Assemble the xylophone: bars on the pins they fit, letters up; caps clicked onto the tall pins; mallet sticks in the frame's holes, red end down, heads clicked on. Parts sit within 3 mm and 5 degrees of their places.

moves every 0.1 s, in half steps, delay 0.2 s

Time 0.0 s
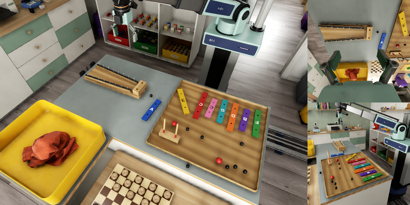C549 R468620454500600500589500455096e489571466

hold
R507496498
R518488494
R541486484
R570492474500500500460
R597502462500500500460
R616512454500500500460
R624520450
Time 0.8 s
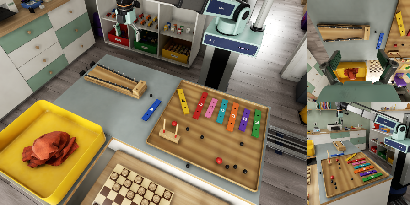C549 R475618452500600500589500455096e497570463

R627526450500498500460
R628528448498498499483
R629530450
R629532450
R629534450
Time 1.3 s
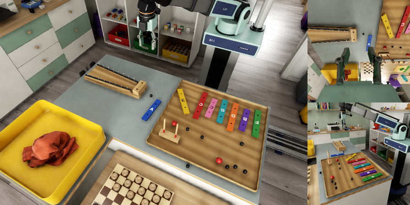C549 R503623440500600500590500456041e521575455

R627536450
R627538450
R625544451
R623550452
R619558454500498500500
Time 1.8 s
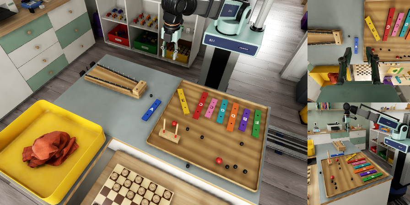C549 R528630430500600500590500456041e543582448

R614566456
R610576457
R604584460
R595596463
R585606468
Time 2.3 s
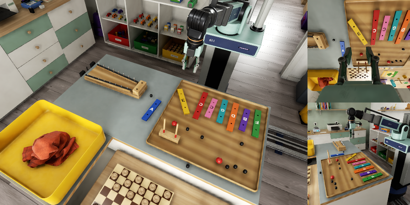C549 R549642421499600500590501456041e564593441

R571616472
R559624478
R544622484
R529616490498498499500
R517596495
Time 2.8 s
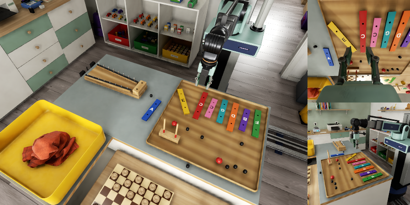C549 R564665415499600500590501456041e576613437

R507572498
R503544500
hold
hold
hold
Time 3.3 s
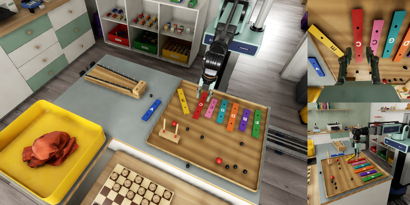C549 R567681414500600500590500457041e577624437

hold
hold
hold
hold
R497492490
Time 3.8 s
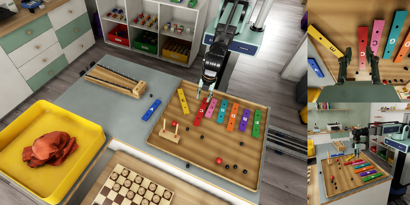C549 R567682414500600500590500457041e577625437

R493486477
R487482449
R481486424500502500500
R477494407
R478502406
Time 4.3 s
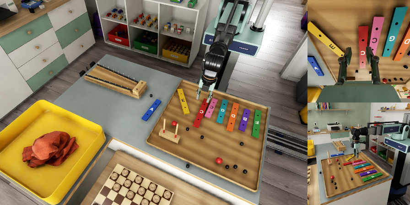C549 R565679408500600500590500457041e575623431

R483510425
R489516450
R494512475500500500500
R497508490
hold
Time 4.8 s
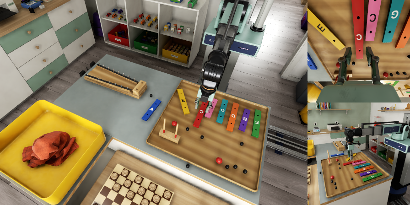C549 R562681394500600500590500457041e571624417

hold
hold
R498518499
R498534496
R498552496
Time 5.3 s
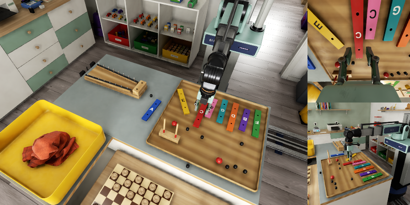C549 R562682394500600500590500457041e571625417

R500556497
R500548500
R500536500
hold
hold
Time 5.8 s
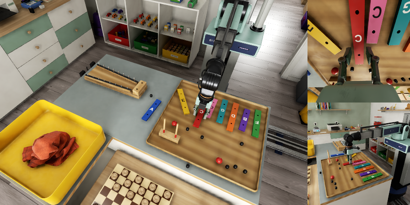C549 R562692393500600500590500457041e571633416

R500504500
R500502500500500500460
hold
hold
hold
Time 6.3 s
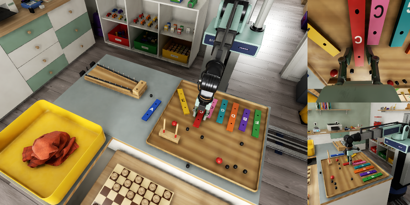C549 R562693393500600500590500457029e571634416

hold
hold
R500484500
R498468503500502500500
R483450512500510500500
R464444523500522500500
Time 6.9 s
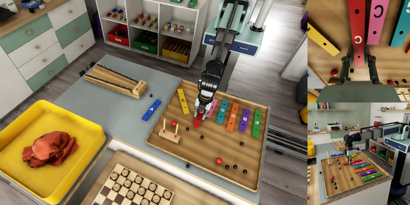C549 R561690394500600500590500456029e571632416

R443446534500534500500
R431456542500544500500
R421466547500548500500
R419474551500552500500
R417478549500552500500
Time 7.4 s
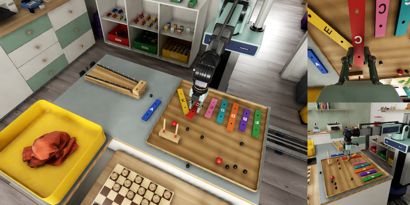C549 R549680401500600500576500435029e562624422

R416482551502552501500
R416484551502552501500
R416486551502552501500
R416488551500552500500
R415490552500552500500
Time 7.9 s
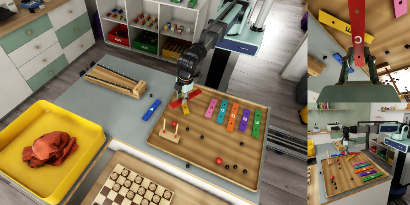C549 R534677410500600500551500414029e548621431

R415490552500552500500
R415490552500552500500
R415492552500552500500
R415492552502552501500
R415494552502552501500
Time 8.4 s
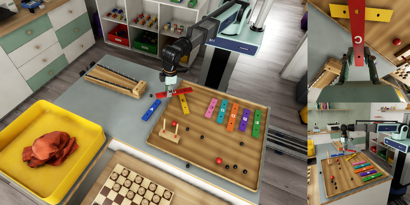C549 R518675421500600499517499401029e534619440

R413494551502552501500
R415494550500552500500
R416494551500552500500
R416494551500552500500
R415494552500552500500
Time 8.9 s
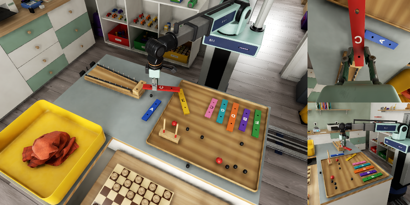C549 R499674432500600500477500403029e519618448

R415496552500552500500
R415496552502552501500
R415496552502552501500
R415496552502552501500
R415496552500552500500
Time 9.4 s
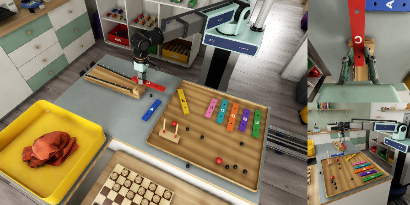C549 R484673442500600500447500415029e504617456

R415496552500552500500
R415498552500552500500
R415498552500552500500
R415498552500552500500
R415498552502552501500
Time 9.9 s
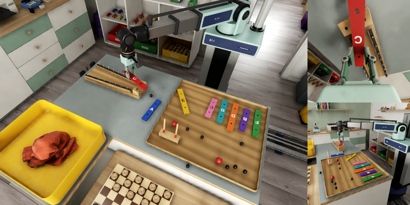C549 R467673452501600500420500440029e488617465

R416498551502552501500
R415498552502552501500
R415498552500552500500
R415500552500552500500
R415500552500552500500
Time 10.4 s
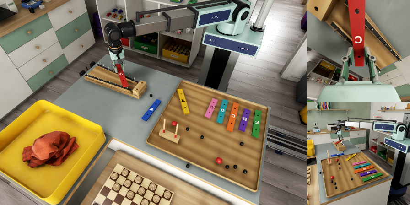C549 R448672464500600500403501476029e472616473

R416502551500552500500
R415502552499552502500
R413502551500552503500
R413504551502552501500
R416504551502552501500
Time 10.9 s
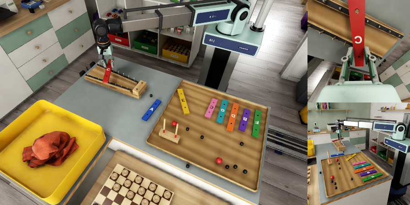C549 R433673474500600500400500509029e456617482

R419508551500550500500
R424510547500546500500
R435514540500536500500
R447518532500526500500
R465516521
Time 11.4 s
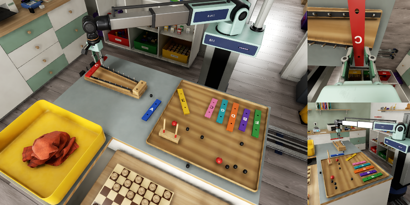C549 R417674484500600500409500541029e441618491

R481512511
R493506505
hold
hold
R500506500
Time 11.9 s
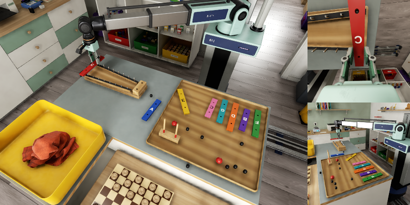C549 R413677486500600500411500547029e436620493

R500514500
R500522500
R500526500
R500530500
R500532500
R500530500
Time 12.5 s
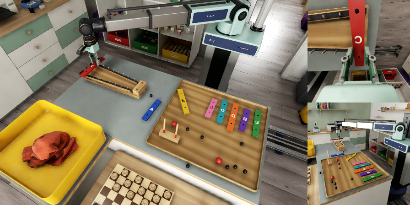C549 R413680486500600500411500546029e436624493

R500522500
R500514500
hold
hold
R500502500500500500510
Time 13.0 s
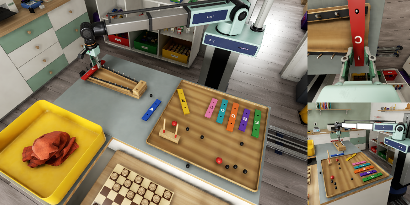C549 R413685486500600500411500546029e436627493

hold
hold
hold
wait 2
R500484500
R504468498
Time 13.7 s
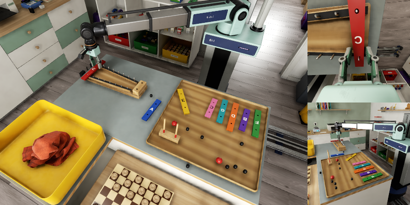C549 R413685486500600500411500546039e436628493

R523452490500490500500
R547446479500480500500
R573452466500468500500
R589462458500458500503
R599472453500452500500
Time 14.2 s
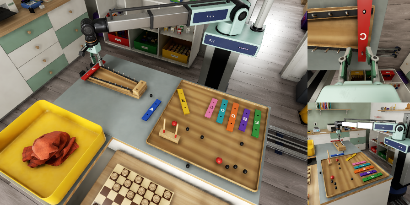C549 R420676483500600500407500536039e442620491

R604482450500450500500
R605486451500450500500
R607488449500450500500
R607490452500450500500
R607492449500448500500
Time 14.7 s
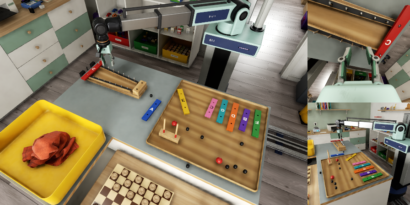C549 R441672473500600500400500502042e462617482

R607496452498448499500
R607496449498448499500
R607498449500450497500
R607498449501450498500
R607500449500450500500
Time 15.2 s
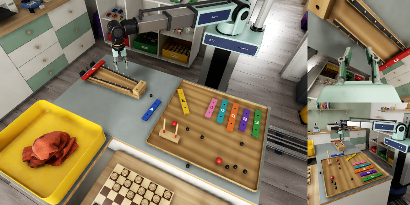C549 R460671464500600500404500470042e482616474

R607500452500450500500
R607500452500450500500
R608500451500450500500
R607502449498450499500
R607502449498448499500
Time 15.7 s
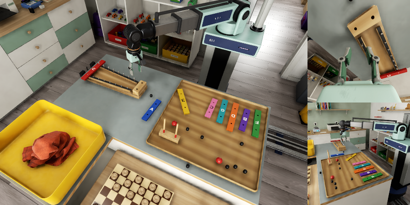C549 R483671452499600500423500437042e503616466

R605502451500448497500
R607502449501448498500
R605502451500450500500
R607504449500450500500
R607504452498450499500
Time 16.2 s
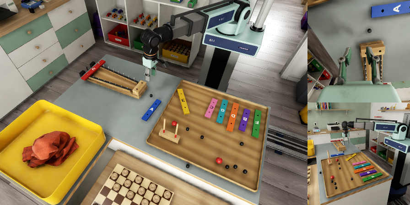C549 R502672443500600500447500415042e522616458

R608504451498450499500
R607504452498450499500
R607504449500450500500
R607504449500450500500
R607504449501448498500
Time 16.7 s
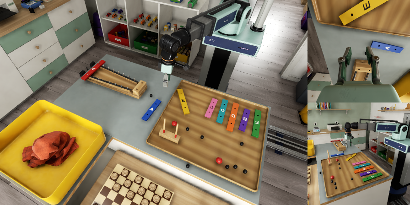C549 R526672432499600500483500402042e541617451

R607504452501448498500
R607506452500450497500
R607506449498450499500
R607506449498450499500
R607506449500448500500
